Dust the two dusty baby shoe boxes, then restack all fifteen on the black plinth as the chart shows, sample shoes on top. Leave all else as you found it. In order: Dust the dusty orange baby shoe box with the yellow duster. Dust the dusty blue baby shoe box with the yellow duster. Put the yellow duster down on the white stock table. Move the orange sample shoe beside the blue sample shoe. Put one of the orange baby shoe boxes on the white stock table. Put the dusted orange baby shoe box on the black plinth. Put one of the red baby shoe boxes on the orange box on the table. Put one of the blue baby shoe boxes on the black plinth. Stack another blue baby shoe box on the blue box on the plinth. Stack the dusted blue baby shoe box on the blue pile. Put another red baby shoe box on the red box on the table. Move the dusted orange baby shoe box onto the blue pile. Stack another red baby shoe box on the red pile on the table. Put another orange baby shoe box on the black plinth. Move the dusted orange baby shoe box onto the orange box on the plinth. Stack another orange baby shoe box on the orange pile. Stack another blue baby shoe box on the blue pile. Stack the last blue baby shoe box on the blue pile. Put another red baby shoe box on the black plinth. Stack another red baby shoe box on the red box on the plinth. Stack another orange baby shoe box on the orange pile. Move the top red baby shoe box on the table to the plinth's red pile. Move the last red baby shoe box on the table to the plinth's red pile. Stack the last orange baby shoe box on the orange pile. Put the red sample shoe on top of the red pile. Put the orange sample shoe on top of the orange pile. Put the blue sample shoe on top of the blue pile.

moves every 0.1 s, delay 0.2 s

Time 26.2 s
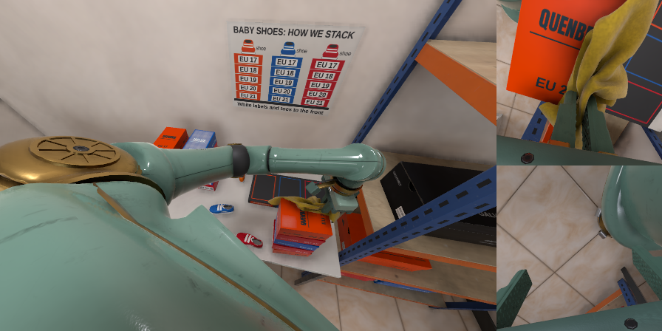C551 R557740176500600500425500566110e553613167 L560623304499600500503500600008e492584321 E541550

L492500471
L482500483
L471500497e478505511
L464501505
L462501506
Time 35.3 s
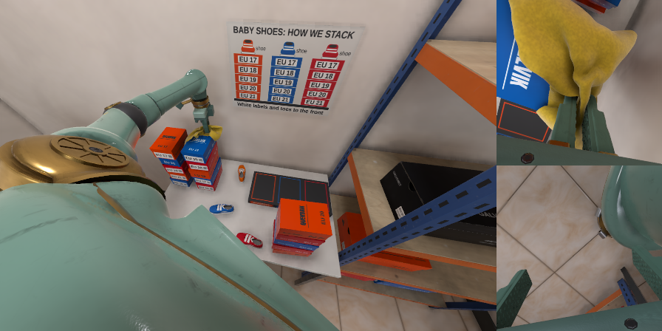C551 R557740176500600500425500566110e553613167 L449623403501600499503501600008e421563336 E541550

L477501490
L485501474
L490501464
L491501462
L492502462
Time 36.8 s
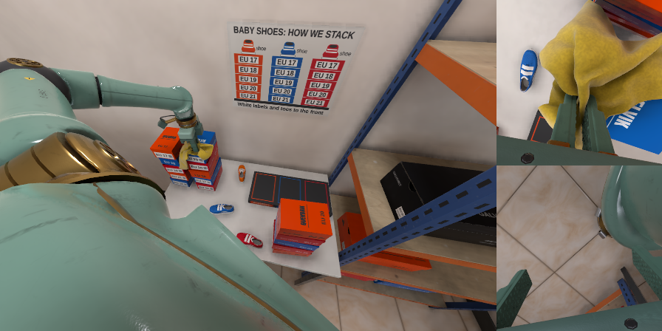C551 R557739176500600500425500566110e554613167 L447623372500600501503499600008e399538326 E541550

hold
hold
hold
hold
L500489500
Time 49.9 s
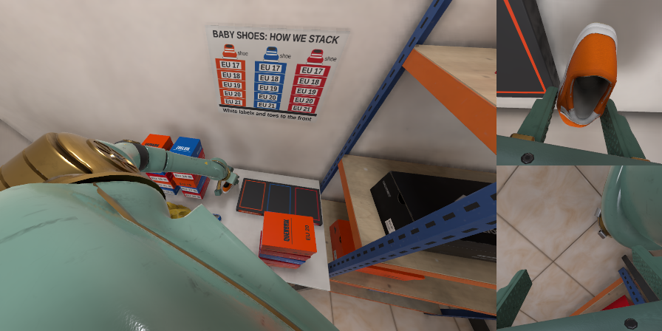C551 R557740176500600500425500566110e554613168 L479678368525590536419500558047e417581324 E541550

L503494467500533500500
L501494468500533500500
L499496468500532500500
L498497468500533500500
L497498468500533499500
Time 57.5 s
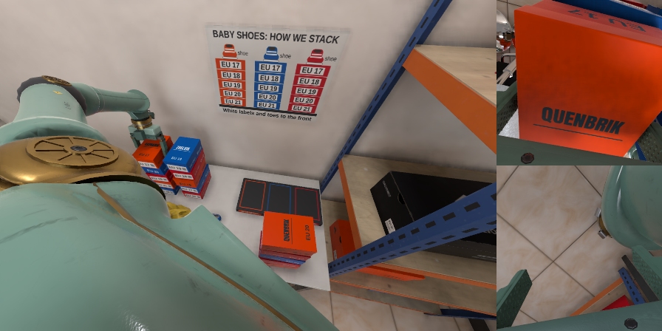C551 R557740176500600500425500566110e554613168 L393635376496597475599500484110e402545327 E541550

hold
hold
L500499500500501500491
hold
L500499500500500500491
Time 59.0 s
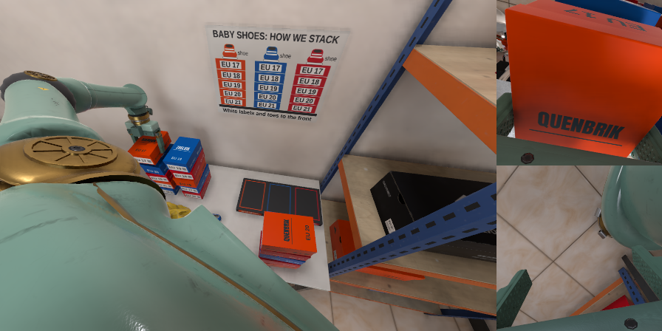C551 R557740176500600500425500566110e554613168 L393627375496597476599500483098e398541324 E541550

hold
hold
L501488500
L504476499
L517468496
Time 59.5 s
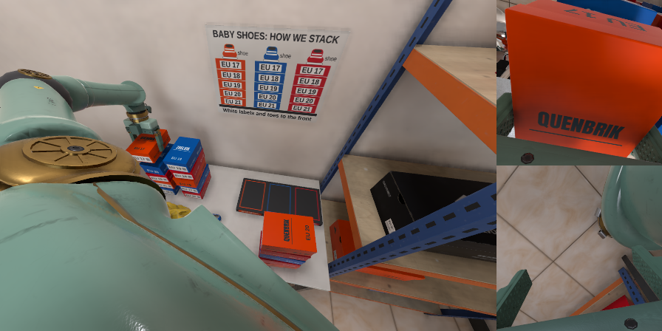C551 R557740176500600500425500566110e554613168 L394625375496597476599500483098e398540323 E541550

L531469492e489491488
L543479489e493496492
L550491487
L554498487499501499500
L555500487
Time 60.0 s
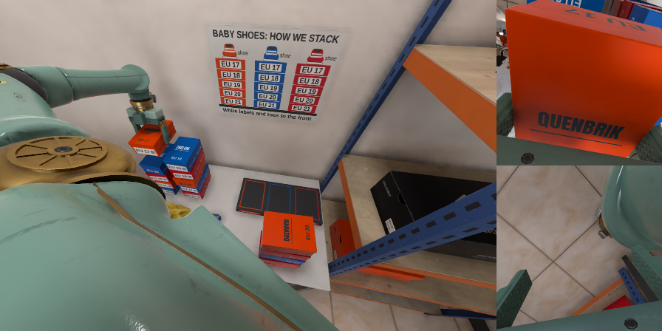C551 R557739176500600500425500566110e554613167 L411612371495597476599501483098e394536319 E541550

L555500486
L555499486
L555499486
L554500486499501500500
L554503486
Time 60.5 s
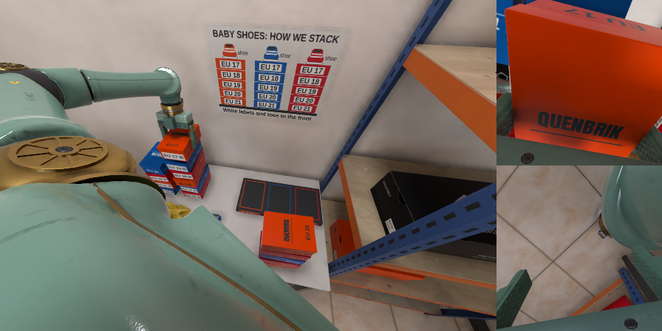C551 R557739176500600500425500566110e554613167 L442612364495597476598500482098e398539324 E541550

L552508487500501499500
L543522490
L530536492e523514516
L517548496
L506552499
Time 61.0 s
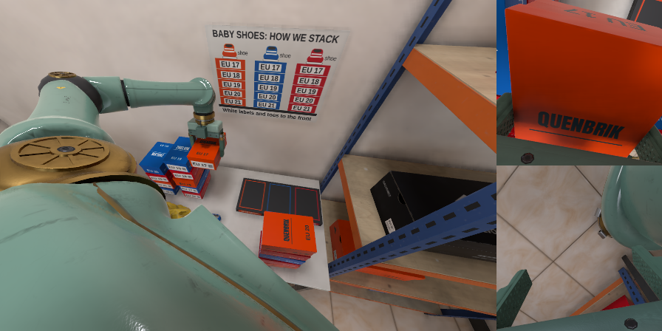C551 R557740176500600500425500566110e554613168 L464624358495597475598500481098e410547333 E541550

L500555499
L498555500
L499555501
L499555501
L498555500
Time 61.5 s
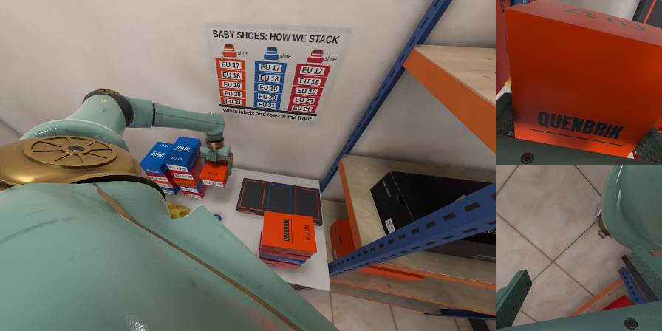C551 R557740176500600500425500566110e554613168 L465654358496597475598500481098e419558336 E541550

L498555500
L498554501
L498553501e530533494
L498545501e528529493
L498536501
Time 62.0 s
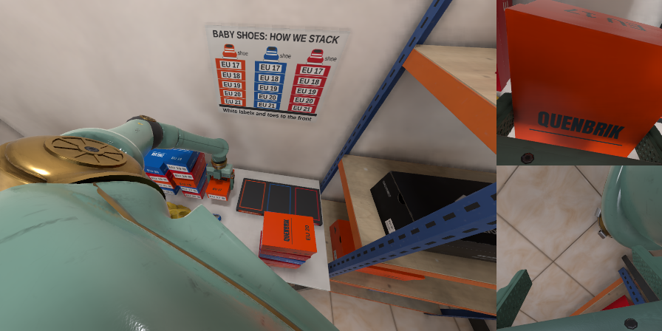C551 R557740176500600500425500566110e554613168 L465680358496597474598499481098e433576335 E541550

L498525501
L499516502
L498509501
L499506501501500500512
hold
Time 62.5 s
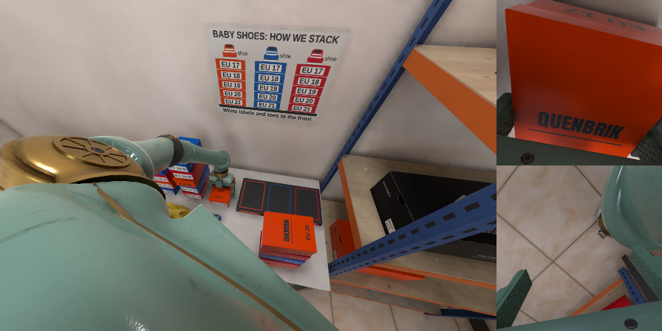C551 R557740176500600500425500566110e554613168 L465693358496597475598499481098e442586331 E541550

hold
hold
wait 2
L500491500
L500480499
L500466499
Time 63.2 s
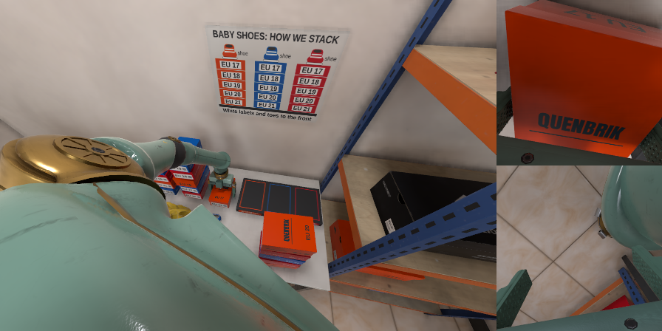C551 R557740176500600500425500566110e554613168 L465693358496597476598500481110e441585331 E541550

L502455497500499500500
L508450490500494500500
L516452482500488500500
L523458476501484500500
L527463473502481500500e486477503
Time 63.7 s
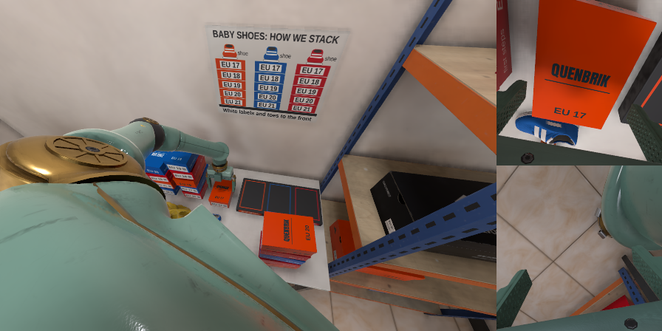C551 R557740176500600500425500566110e554613168 L467673356497597477599500487110e426569336 E541550

L528466471502480500500
L528466471501481500500
L527466471501481500500
L527466472502481501500
L528466471502480501500
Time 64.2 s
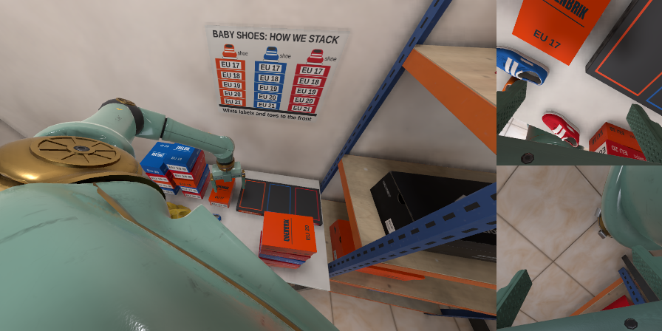C551 R557740176500600500425500566110e554613168 L483652340505598483597500524110e420560337 E541550

L528467472502481501500
L528467471501481502500
L527467471501481502500
L526467472502481502500
L526467472502480502500
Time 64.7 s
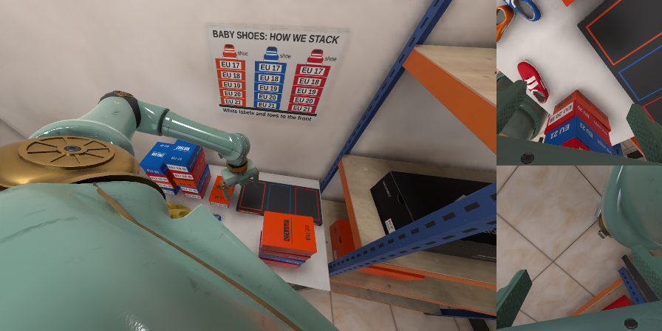C551 R557740176500600500425500566110e554613168 L497634325507599490582500557110e425558340 E541550

L526468472501480502500
L526470471501481503500
L526477471501481503500
L526485472501481503500
L526492472501480503500
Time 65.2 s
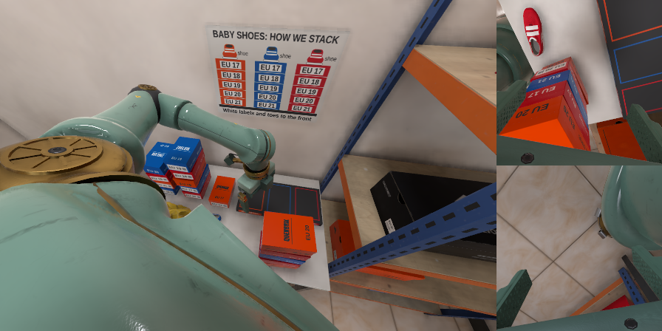C551 R557740176500600500425500566110e554613168 L510619312506600496560500580110e444556345 E541550

L525496472501480503500
L525498471501481503500
L525499472501482503500
L522499475500484502500
L517499481500487501500
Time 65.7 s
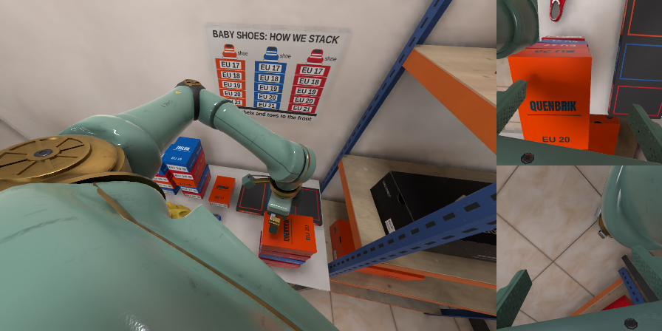C551 R557740176500600500425500566110e554613168 L524616297502600500529500596110e472554344 E541550

L509499489500492501500
hold
hold
hold
L499510500
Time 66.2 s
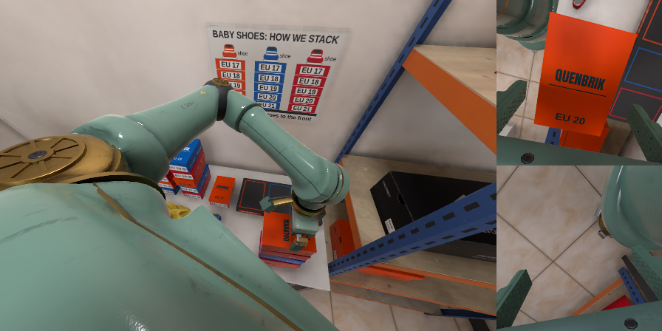C551 R557740176500600500425500566110e554613168 L530616290499600500513500599110e481553342 E541550

L499522499
L499531499
L500534500500500499500
L500530500
L499523499
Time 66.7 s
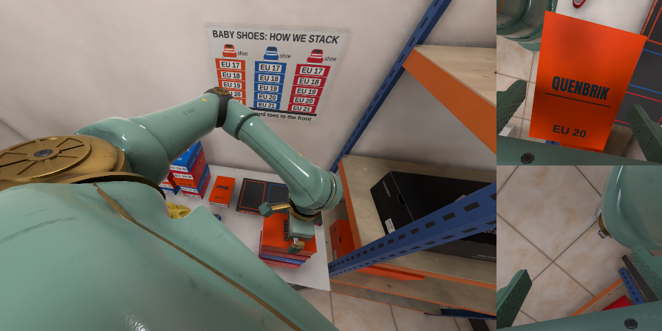C551 R557740176500600500425500566110e554613168 L529625290499600500513500599110e480561340 E541550

L500515499
L500510500
L500506500
L500504500
hold
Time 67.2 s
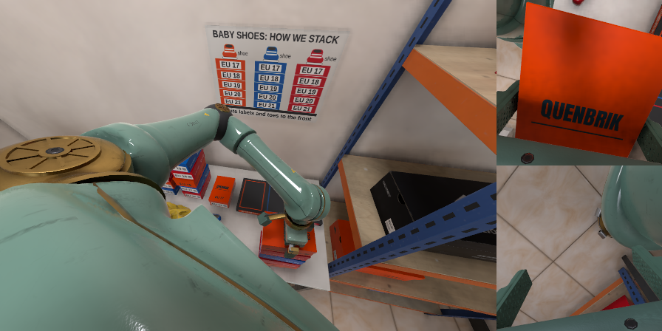C551 R557740176500600500425500566110e554613168 L529635290500600500513500599110e479567339 E541550

hold
L500500500500500500491
hold
L499500500500500500491
L499500500500500500493
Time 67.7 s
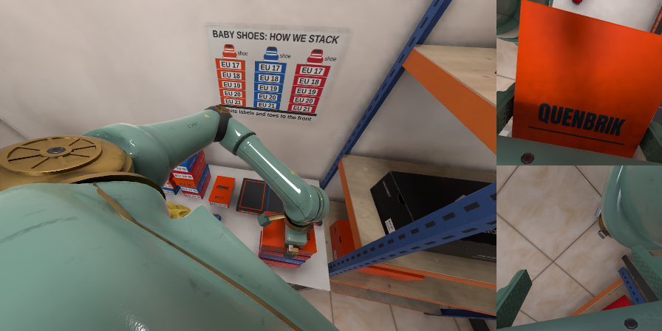C551 R557740176500600500425500566110e554613168 L530636290500600500513500599101e479567338 E541550

hold
hold
L500499500
L500495499
L500490499
L500484500
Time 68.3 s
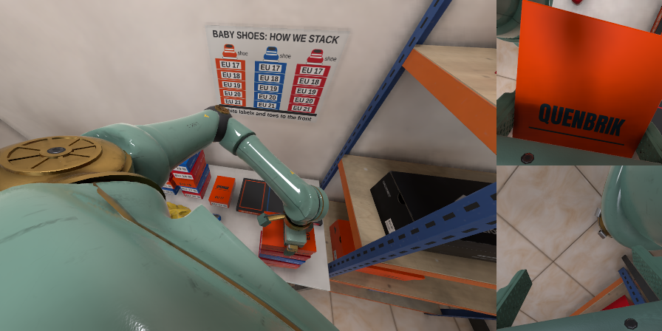C551 R557740176500600500425500566110e554613168 L529636290500600500513500599098e479567339 E541550

L500481501
L500483500
L500487500
hold
L500497500
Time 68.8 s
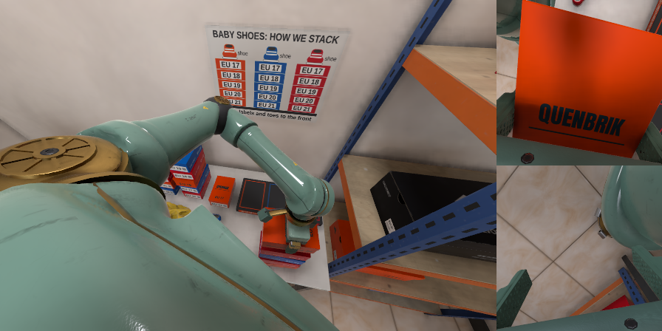C551 R557740176500600500425500566110e554613168 L529628290500600500513500599098e480561340 E541550

hold
hold
L496499509500506500500
L493500520500514500500
L488500533500523500500
L486500541500528500500
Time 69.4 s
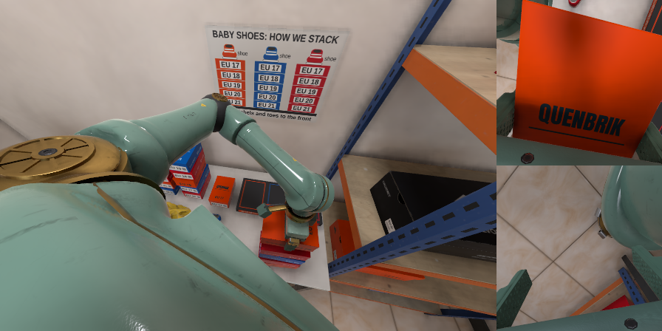C551 R557740176500600500425500566110e553613168 L528627294500600500523500597098e475561342 E541550

L484500545500531499500
L484500546501532500500
L484500547501533500500
L484501547501533500500
L484505547501533500500
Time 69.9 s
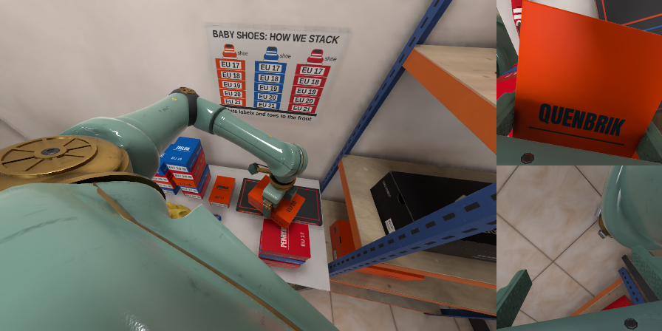C551 R557740176500600500425500566110e554613168 L520628317500600500571500570098e455559345 E541550

L485511545501532500500
L486527539500528499500
L489541533500523499500
L490550528501520500500
L492551526501518499500
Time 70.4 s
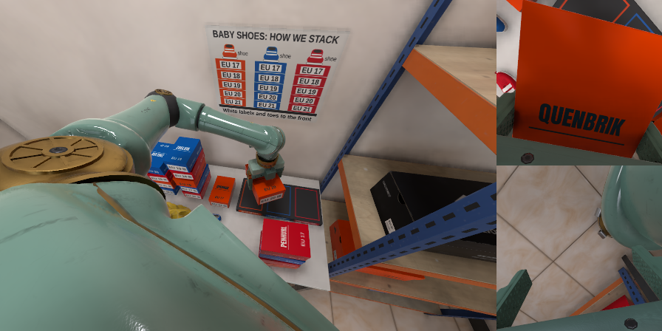C551 R557740176500600500425500566110e554613168 L512642341500600499598501520098e444562343 E541550

L492552524501517499500
L492553524501518499500
L492553522502517499500
L493552520502515499500
L496545513501510500500
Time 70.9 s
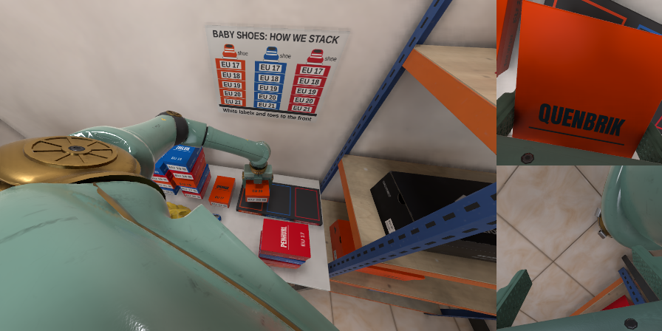C551 R557740176500600500425500566110e554613168 L507667353500600499600500491098e448575339 E541550

L499536507501505500500
L501525502
L501516499
L501509499
L501507499500501500512
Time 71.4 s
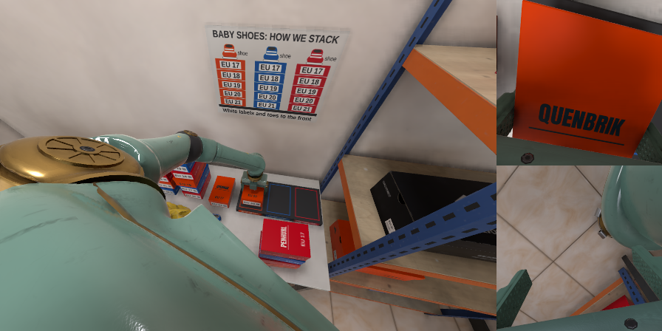C551 R557740176500600500425500566110e554613168 L506685357499600500598500482098e455584333 E541550

hold
hold
hold
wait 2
L500491500
L500481500
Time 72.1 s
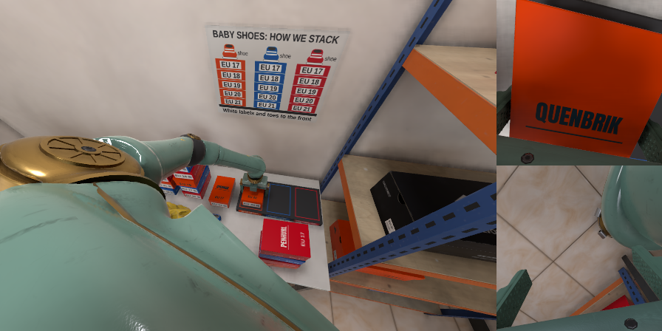C551 R557740176500600500425500566110e554613168 L506687357500600500598500481110e457585332 E541550

L500467499500499500500
L500456496500497500500
L504449488499491500500
L507449478499485500500
L510453469499479500500
